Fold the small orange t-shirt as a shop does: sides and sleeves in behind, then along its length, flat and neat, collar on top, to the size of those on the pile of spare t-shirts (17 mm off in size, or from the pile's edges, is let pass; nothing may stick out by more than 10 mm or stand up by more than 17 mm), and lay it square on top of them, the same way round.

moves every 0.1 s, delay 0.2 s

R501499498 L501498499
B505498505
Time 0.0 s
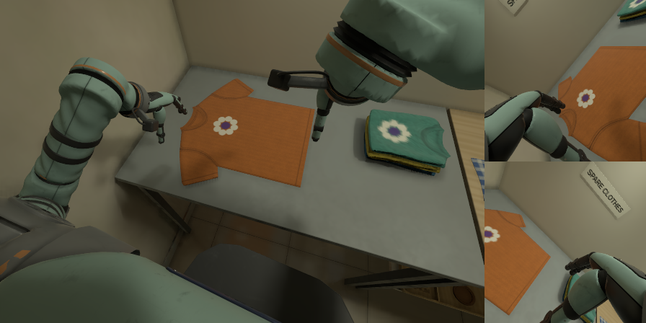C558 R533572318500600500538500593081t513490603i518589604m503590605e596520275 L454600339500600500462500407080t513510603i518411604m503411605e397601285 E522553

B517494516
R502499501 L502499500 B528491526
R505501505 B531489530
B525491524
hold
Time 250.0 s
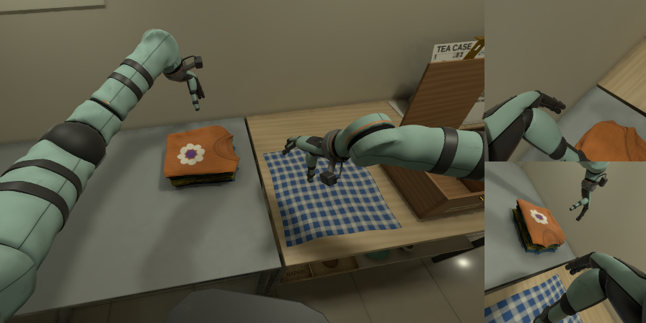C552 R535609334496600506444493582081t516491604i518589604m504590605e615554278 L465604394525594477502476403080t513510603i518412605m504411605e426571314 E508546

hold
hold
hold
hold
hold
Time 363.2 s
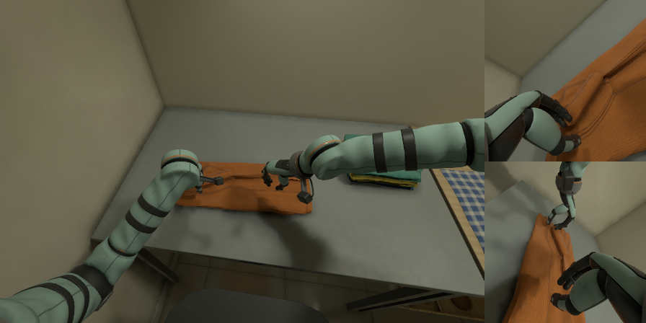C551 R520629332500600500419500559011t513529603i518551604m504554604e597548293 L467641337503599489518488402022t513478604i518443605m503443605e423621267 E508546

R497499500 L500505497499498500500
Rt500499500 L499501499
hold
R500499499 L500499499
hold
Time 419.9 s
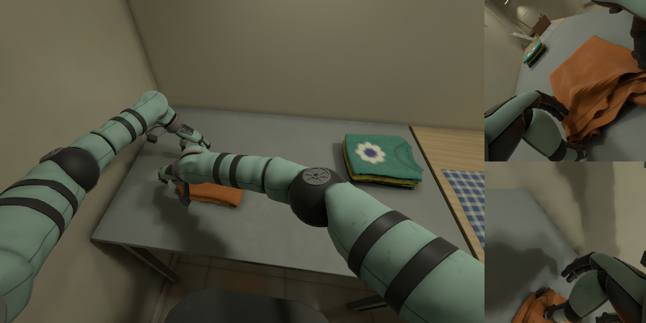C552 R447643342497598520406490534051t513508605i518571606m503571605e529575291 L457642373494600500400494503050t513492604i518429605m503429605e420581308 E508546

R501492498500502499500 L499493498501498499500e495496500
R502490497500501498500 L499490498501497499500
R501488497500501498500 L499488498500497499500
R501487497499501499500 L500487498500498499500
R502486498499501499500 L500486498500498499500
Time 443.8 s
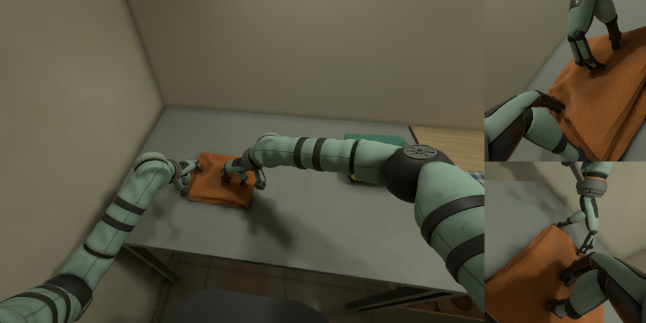C551 R493646346500600501406500534032t513517604i518562606m503562605e568571300 L458647348500600501463501407080t513510603i518412604m504410605e415620263 E508546

L497499500500498500500
R500501499 L496500500m499501500
Ri500500501m500500501 L495500500499498500500
L495500500t500500499m499501500
L495500500500499501500
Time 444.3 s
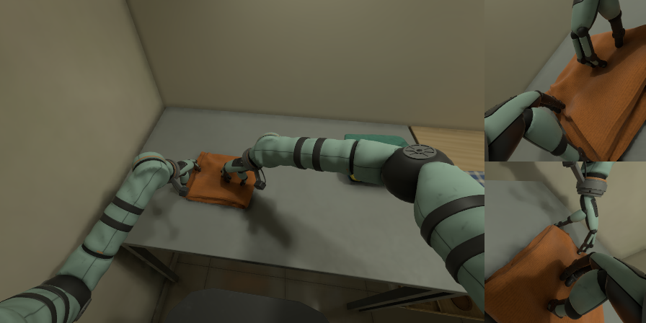C551 R493646346501600501406500534032t513517605i518562605m503562605e568572300 L456648348500600501465501406080t513509604i518412604m504410605e414620262 E508546

L496500500500499501500
L497500500500499500500m500501501
L498499500500499500500t500501500
L498500500
Lt499501500i499501500
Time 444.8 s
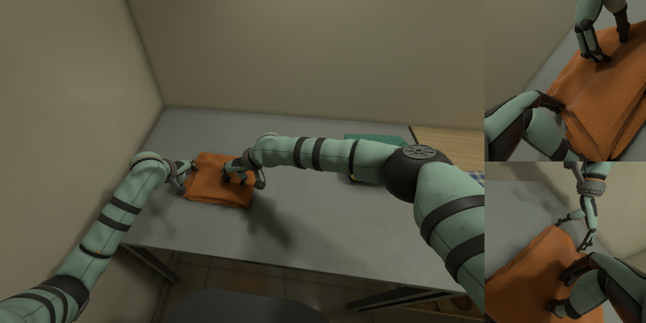C551 R493646346501600501406500534032t513517605i518561605m503562605e568572300 L454648348500600501467501406080t513509603i518411604m503411605e414620262 E508546

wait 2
Lt499500500
Lt499499501
Lt499498501i500501500m499501500
Li500502501
Lt499498501i500503501
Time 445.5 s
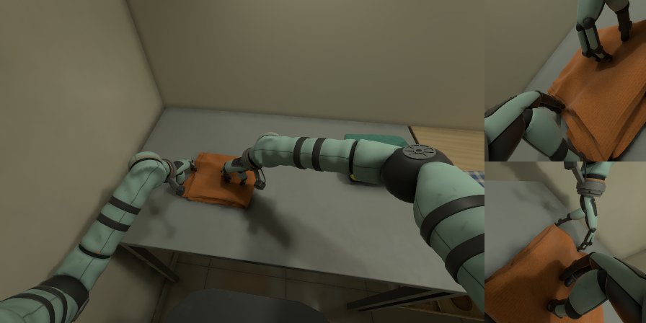C551 R493646346500600501406500534032t513517605i518561605m503562605e568572300 L454648348500600501468501405080t513510603i518412604m504411606e413620262 E508546

Li500505501
Lt499496501i500507502m500502500
R501501498 L500497500t499497500i500506501m500501499
R501500498 L500493500500501500500t498496501i500507502m500502499
R501498499t501501500 L500488501500503500500i499506501
R500495498 L500482501499504500500t500500501i500499500m500502500
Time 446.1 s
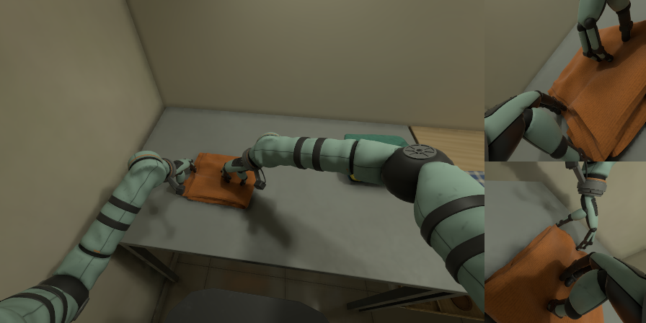C552 R493646346501600501406500534032t513517605i518562605m503562605e568571300 L454647348500600500467500406077t513506604i518419606m503413605e413619263 E508546

R500493498501500500500t500501500 L501482502499506500500t501499500i500496499m500502501
R500491498 L501484503500508500500t501500500
R500490498501500500500 L501487505500510500500t501499500
R500491497t500499500 L502489506500512500500t500490502i500506501m500505500
R499491498501500500500 L503490508500513500500t500500499i500501500m500502500
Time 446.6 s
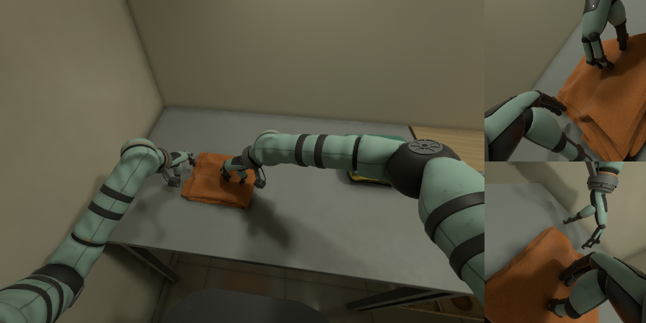C552 R493642346501600503406500534032t513518605i518562606m503562606e569568300 L454639350500600500455500411075t513505605i517417606m503416605e410616268 E508546

R498491498t499500500i500499500e498491502 L504491509500513500500t500498499i500503499m500504499
R496491496501500499500e496489503 L504492510500512500500m500504500
R492491495502500499500t500501500m500499500 L504493511500512500500t500498499i500502499m500505500
R487491494503500499500 L504494511500513500500t500495500i500504500m500505500
R483491493503500499500 L504494511500513500500t500491501i500506501m500503500
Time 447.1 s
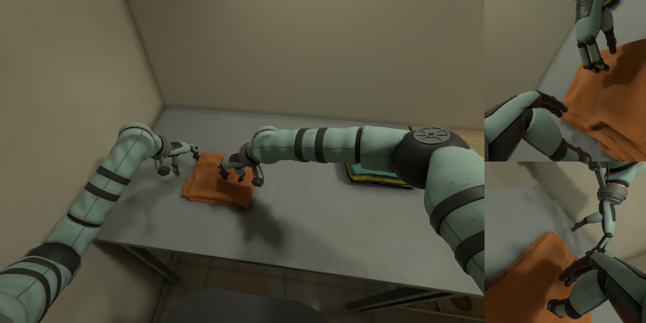C552 R490638344502600505406500534031t512518605i518561606m503562606e568563301 L455635356500600499435499424066t513501604i517422605m503422605e408610276 E508546

R480492491503500499500 L504495510500512500500t501481500i500514500m500506500
R478492491503500499500 L504496509501512500500t500499500i500501500m500501500
R478493492 L504497509501512500500t500492500i500506500m500505500
R479496492502500499500 L504498509500512500500t499502500i501500500m500501500
R480497494503500499500 L504498508500513500500t500501500i501500500m500501500
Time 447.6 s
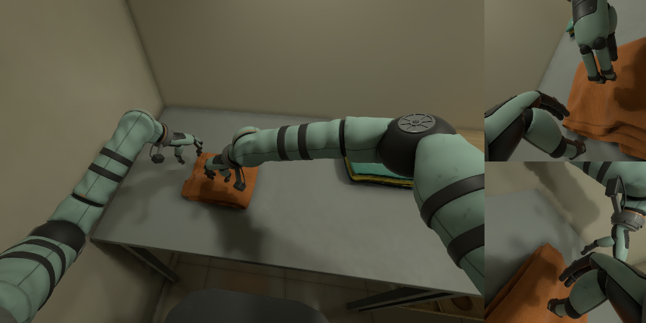C552 R479635341504599510406500534030t513518605i518561606m503561606e560558302 L457633362499600500418500442049t513490605i517430606m503427605e410605285 E508546

R481498495 L504498507500513500500t500493499i500506500m500504500
R482499495502500500500 L504499507500512500500t500499500i500502500m500503500
R481499495 L505499507500512500500t500500499i500501500m500502500
R481499495501500500500e479501497 L504498507500512500500t500490498i500507498m500505499
R481499496502500500500 L504498507500512500500t500499500i500502500m500503500
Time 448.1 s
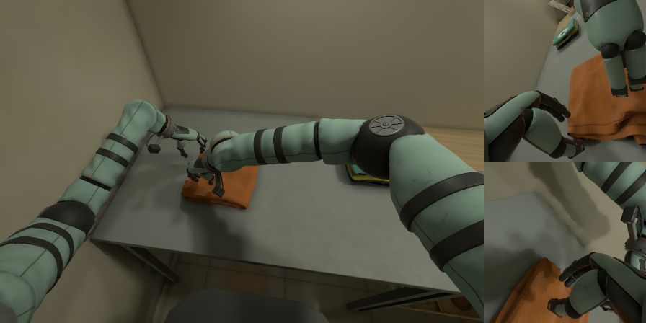C552 R468635339505599513406500534030t513518605i518561606m503561606e549559302 L459634367500600499407500464041t513486605i518434606m503431605e415600293 E508546

R481499496 L504500506501512500500t500498500i500503500m500505500
R481499496502500500500 L504500506501512500500t500500501m500500501
R484499497 L504500505500510500500t501488498i499508499m500503500
R487499498501500500500 L503500504500508501500t500499500i500502500
R491500498e490511495 L503499502500506501500t500498500i500502500
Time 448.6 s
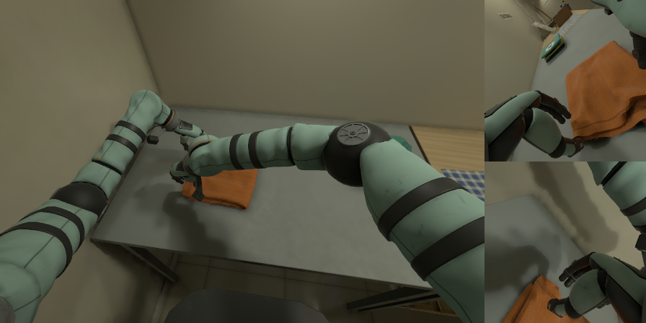C552 R457635338506599515406500534030t513518605i518561606m503561606e539560299 L461635371500600499401500485031t513481604i518439605m503435605e421595300 E508546

R494499498501500500500e495512496 L503499501500504500500t499505501i500498500m500503500
R497498498501500500500
L501498499501501500500i500499500
hold
L500498498
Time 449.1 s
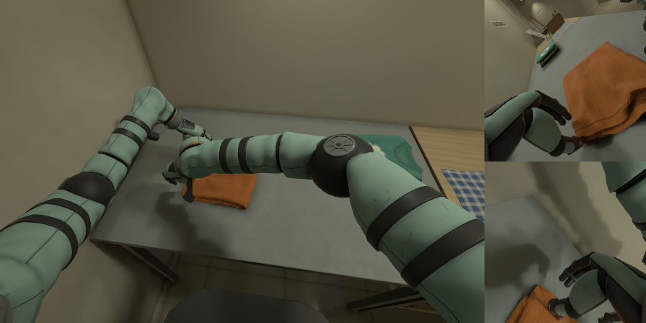C552 R454636338506599516406500534030t513518605i518561606m503561606e536564298 L462635372500600500400500492029t513481605i518440605m503439605e424593302 E508546

hold
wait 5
R502500498 L501498498500501501500
R502501497e502509499 L501500498t500499500
R502503496500499500500 L502502499500503501500i500501500m500501500
R502505496 L502503499500504502500t500498500i500502500m500502500
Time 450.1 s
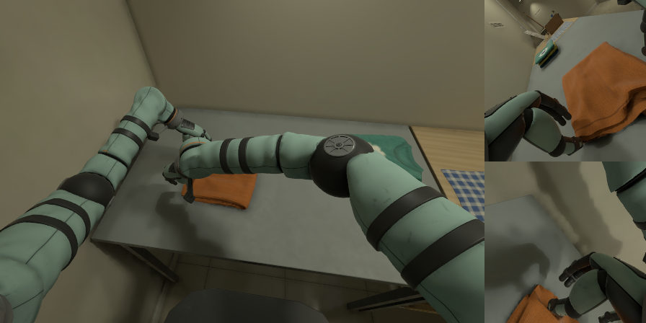C552 R454636337506598516406500534030t513518605i518561606m503561606e537565298 L462636372499600500400499493029t512482605i518440605m503439605e424593302 E508546

R502507496499498501500 L502504499500505502500t500495499
R502508496i500499500m500499500 L502507498500505502500t500498500m500502500
R502508496500499500500 L502508499500506502500t500495499i500502500
R501508497500499500500 L501507499500506502500t501490498i500507499m500503499
R501508499499499501500 L501508498500504502500t500501500i500501500m500501500
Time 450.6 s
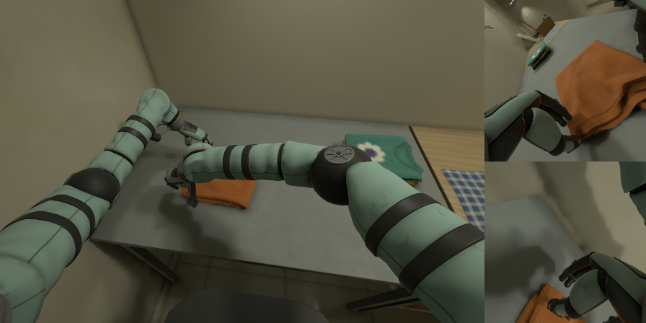C552 R455641336505599515405500531030t513518605i518560606m503560605e537569297 L462640372496600500400496503023t513478604i518442605m504442605e428591305 E508546

R501507498 L501508498501502502500
R501506498 L501507498501501502500
R501505498499500500500 L501505498
R501503499 L501503499500501501500
R501501499t500501500 L500502499
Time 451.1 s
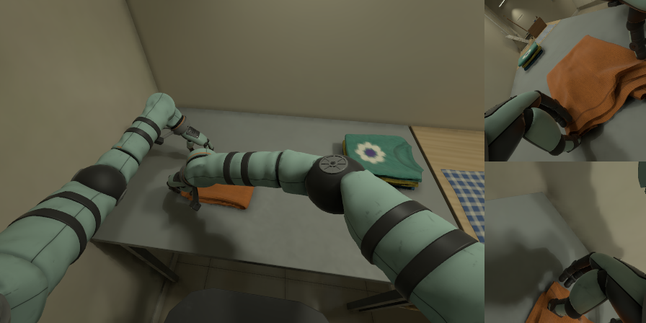C552 R455646336504599513405500530030t513518605i518560606m503560605e536573295 L462645372493600500400493507022t513478604i518443605m504443605e430591305 E508546

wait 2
L501498498
Li500499500m500499500
hold
Rt500503500i500498500m500498500 Lt500498500i500501500m500502500
R502499498t501510498i500493499m500496499 L501499498t501493499i500504500
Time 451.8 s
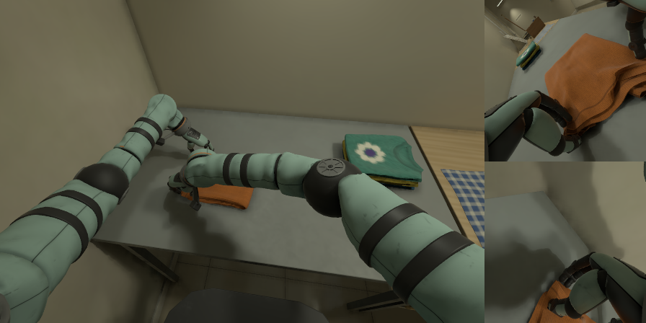C552 R454646336504599513405500530029t513518605i518560606m503560605e535574295 L462646372493600500401493508023t513479604i518443605m504442605e431590306 E508546

R504499498t502521494i500486496m500493498 L502499498t500499500i500501500m500502500
R504499498t504532487i499479492m500488496 L503499498t500499500
R504498498t504532484i499479490m500488495 Lt501488497i500508498m500505499
R504497497t503522488i499484493m500490496 L502498498500500499500t503474489i499517494m500509496
R504497497t503522488i499483493 L503498498t504466482i499522490m500512495
R504498498m501491497 L503498498t503474486i499517492m500511496
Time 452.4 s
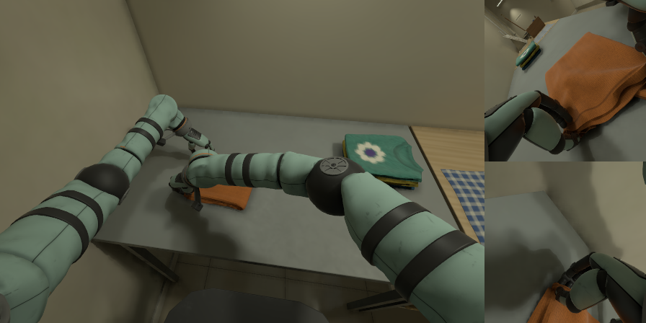C552 R456646336504599513405500530000t514536600i519548603m503550603e538573295 L463646372493600500401493508010t513471603i518448604m504447605e431590306 E508546

R504498498t504520489m501490497 L503498498t503477487
R504497497t505520488i496485492m501489496 L503498498i499517492
R504497497t506521488i497483492m501488496 L503498497500500499500t504479487i497518491m501507497
R503497497 L502498497t504482489m501507497
R503497498t507522487i498482491 L502497498i499520490m501508497
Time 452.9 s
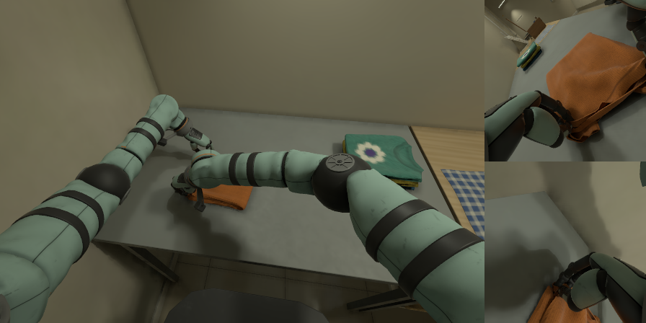C552 R457646335504599513405500530000t511540599i519544603m503550604e540572296 L464646372494600500401494508000t512456598i518453603m503455602e432591306 E508546

Rt507523486i499481490m500487494 Lt504482489
Rt507524486m500486494 Li498520490
Lt504481488m501509496
R501498498 Li498521489
Rt507525485i499482489m499486493 Lm500509496
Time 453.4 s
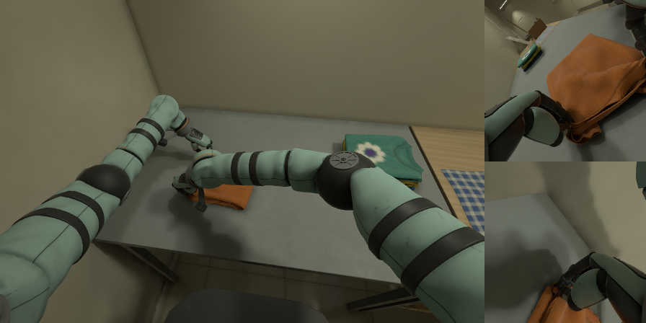C552 R458645335504599513405500530000t510539600i517542603m505549605e541572297 L465646372495600500400495508000t513456599i518454604m504455603e432591306 E508546

Lt504480487
Ri499481489
Rm498485493 Li498522488m501509495
Rt507525484 Lt505480487
R501497498 L501497498
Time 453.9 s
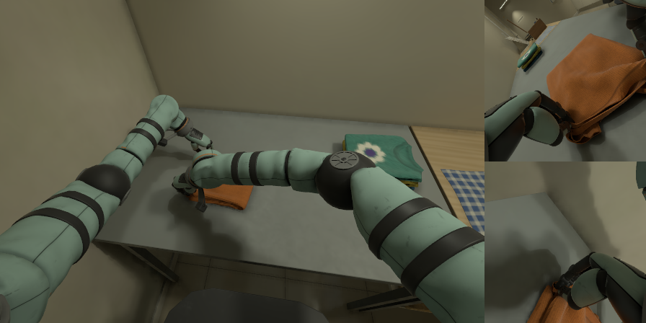C552 R458645335504599513405500530000t510539601i517543604m506550605e541572297 L465646372495600500400495508000t513455599i518454604m503456603e432591306 E508546

R501495498t507526484 L501495498
R502493499 L501492498500499499500
R502490498i499484490 L501490498
R502487497i499490494m499483492 L501488498501498499500
R503485497t506521486i499492495 L503485498501498499500
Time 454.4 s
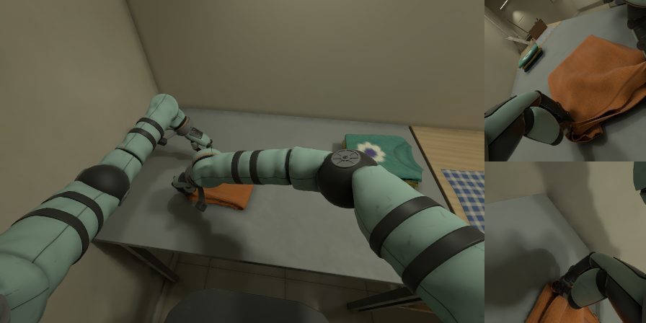C552 R458644335504599513405500530000t511544599i517533599m505550606e542570297 L465644372495600500400495507000t513455599i518454604m504456604e431591305 E508546

R504485498 L503484498500498499500
R505486498t507521486i499491494 L504485498500498499500
R507486497 L506486498500498499500
R509486497m500482491 L507486498500498498500
R510487497 L508486498500498498500
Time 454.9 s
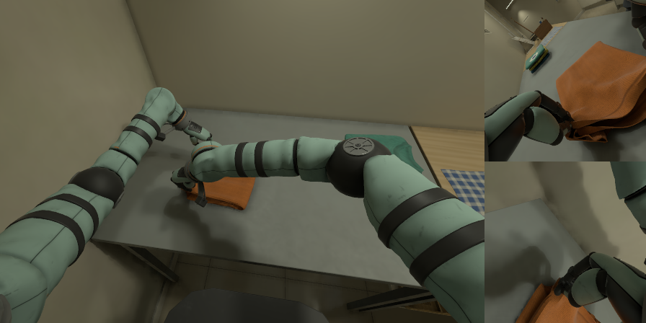C552 R460637334504599513405500530000t511545599i517533599m504551607e546565300 L466637372497600501400497504000t513455599i518454604m504456604e428592304 E508546

R510488496 L509487498
R511490497 L509489498500499499500
R510492497 L508491498500498499500
R507493497 L507493498
R506495498 L505494498500499499500
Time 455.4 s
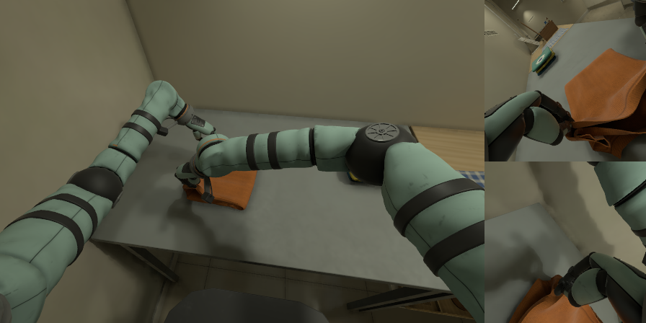C552 R465631333504599514405500530000t511545599i517533599m504550607e552561302 L471631371499600500400499500000t513455599i518454604m504456604e428592304 E508546

R504497498
hold
L501498498
hold
hold
hold
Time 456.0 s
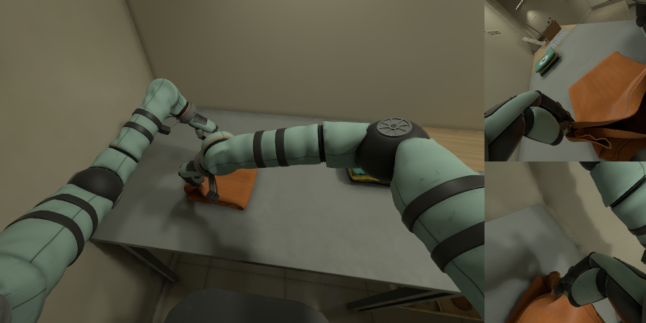C552 R467630333504599513405500530000t511545599i517533599m504550607e554560302 L472630371500600500400500499000t513455599i518454604m504456604e428592304 E508546

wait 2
R500499499 L500499499
R499500499 L499500499
R498501499 L498501499
R496503499 L497503499500501500500
R495504499 L496504499
R495505499 L496504499
R495505499 L496505499500500501500
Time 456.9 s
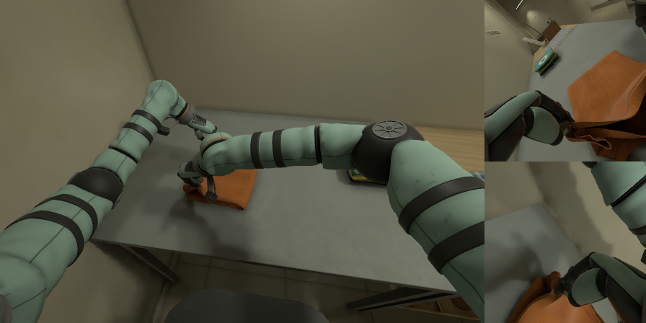C552 R465631333504599513405500530000t511545599i517533599m504550607e551562301 L471631371501600500400501500000t513455599i518454604m504456604e428592304 E508546

R495505500 L496505499
R496505500 L497505499
R496505499501501500500 L497505500500501500500
R496506499 L497505500
R496506499 L497505499
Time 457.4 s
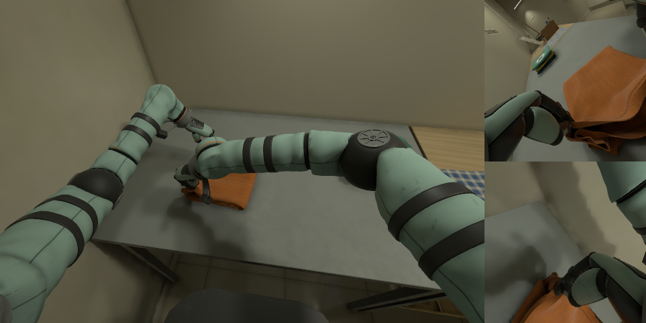C552 R462635334504599513405500530000t511545599i517533599m504550607e547565300 L468635372500600500400500500000t513455599i518454604m504456604e428592304 E508546

R495506499 L497506498
R496506499 L497506499501501501500
R496507498 L497506499
R496507499 L498506499500501500500
R497506499 L498506499
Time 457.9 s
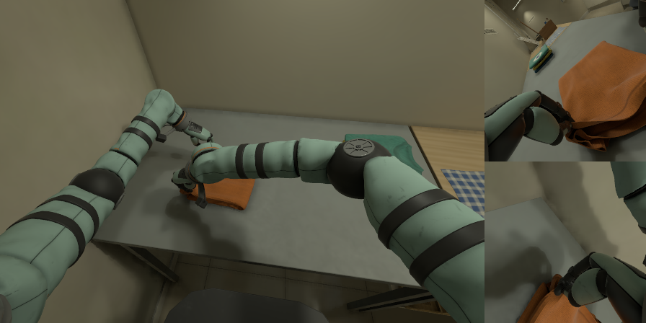C552 R459640334505599514405500531000t511545599i517533599m504550607e543569298 L466639372499600500400499502000t513455599i518454604m504456604e429592304 E508546

R499506498 L498506499
R503505498 L501505498
R506504498 L504504498
R508502497 L506502497
R510501497 L509500497
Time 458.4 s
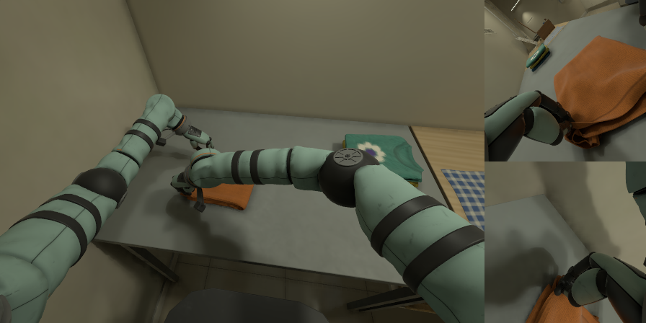C552 R459644334505599514405500531000t511545599i517533599m504550607e542571297 L466644372500600500400500503000t513455599i518454604m504456604e431592304 E508546

R510500497 L509499497
R509499497 L508499497
R508498498 L507499497
R506498497 L506498498
R505498498 L504498498
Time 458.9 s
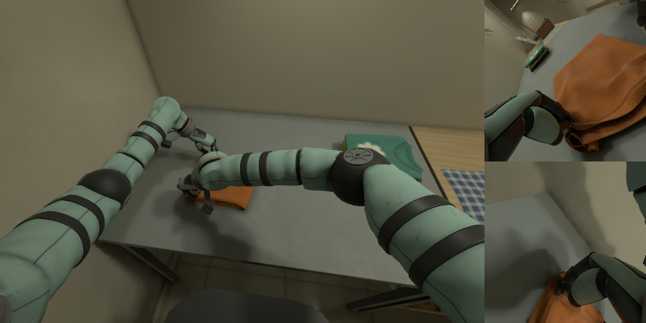C552 R463645333504599514405500531000t511545599i517533599m504550607e547571298 L470645372500600500400500503000t513455599i518454604m504456604e432593304 E508546

R504498498 L503498498
hold
hold
hold
R501495498 L501494498
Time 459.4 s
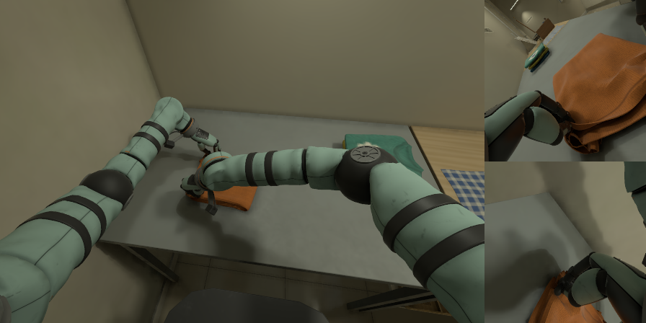C552 R465645333504599514405500531000t511545599i517533599m504550607e548571299 L471645371500600500400500503000t513455599i518454604m504456604e433593304 E508546

R501491498 L501490498
R501485498 L501485498
R502481499 L501480498
R503478499499499500500 L502477498
R503476498 L504475498
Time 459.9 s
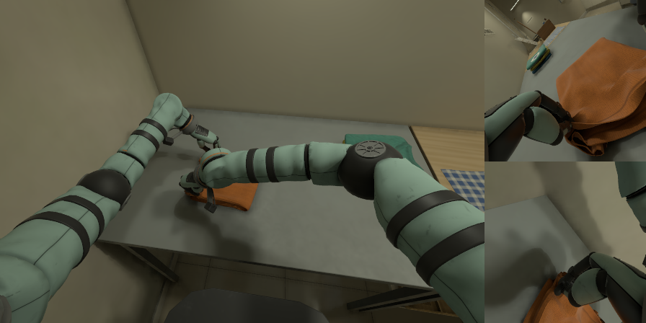C552 R465639333504599514405500531000t511545599i517533599m504550607e550568300 L471639371500600500400500503000t513455599i518454604m504456604e431593304 E508546

R504477498e506483504 L505475497500499500500
R505477497 L507476497
R508478497499500501500 L509478497
R512479497 L513478497
R516480496499500500500 L517478496500499499500
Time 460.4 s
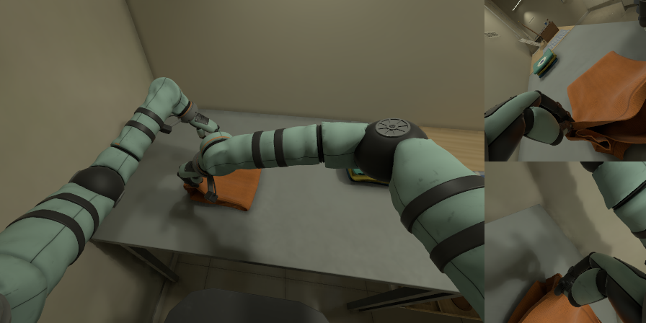C552 R467627332504599513405500530000t511545599i517533599m504550607e555559302 L474627371500600500400500502000t513455599i518454604m504456604e429591305 E508546

R519481495498500500500 L519479495
R520482495 L520481494
R521483495499500500500 L521482494
R521484494 L521482495500499500500
R520485494498500501500 L521483495e514495504
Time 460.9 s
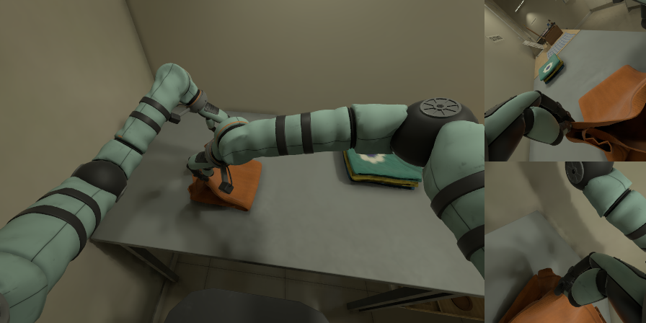C552 R477618331503599511405500530000t511545599i517533599m504550607e566552303 L484617369500600500400500501000t513455599i518454604m504456604e431588307 E508546

R520485495497501501500 L521484494500499500500t504479487m500510495
R521486495 L521484494
R521487495498501500500 L521485494500498500500
R521487495497502500500 L522486494t505479486i497523487
R522488495 L523487494500499499500m501510494
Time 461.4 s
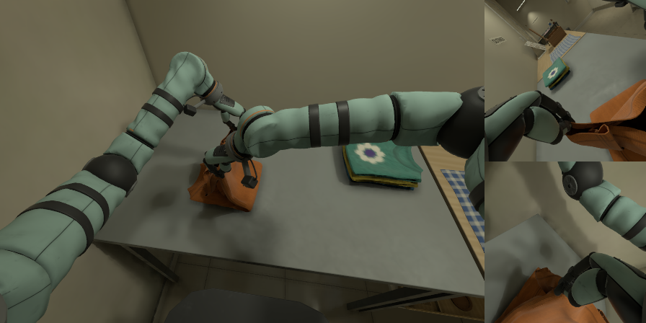C552 R488611329502600508405499532000t511545599i517533599m504550607e577546301 L495609367500600500400500498000t513455599i518454605m503457604e437586309 E508546

R522490494498501501500 L523488494500499499500
R522492494497502501500 L523490494500499500500
R523493495 L523491494
R522493495498501500500 L522492494i497523488
R520494494497501501500 L521494494
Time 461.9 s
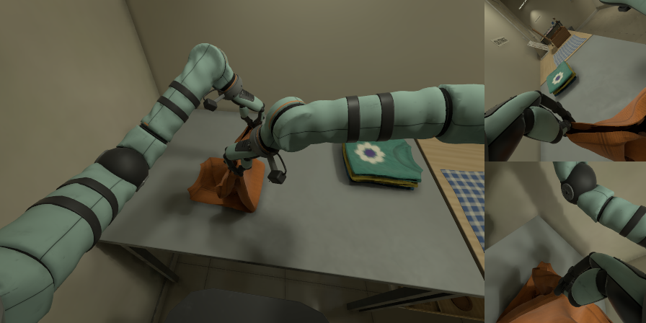C552 R500606326501600504406499535000t511545599i517533599m504550607e589543297 L508604364500600500400500497000t513454599i519454605m502459603e444583311 E508546

R517495495 L518494495t505480486m502508496
R514496496498501500500 L514495495i497524487
R509497497 L509497496t505479486
R506498498 L506498497
L503498498
